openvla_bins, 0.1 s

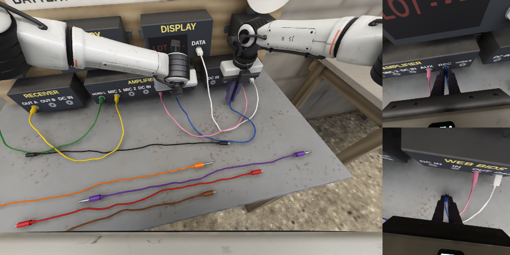R 159 -119 642, -2 52 85, 98 -16 12, 12. L -68 -152 633, -13 -5 99, 98 -17 12, 11. Base. Head 0 54. Camera 480, 0 -59 -81

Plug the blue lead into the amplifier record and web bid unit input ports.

128 128 128 128 128 128 59 128 128 128 128 128 128 1 128 128 128 128 128
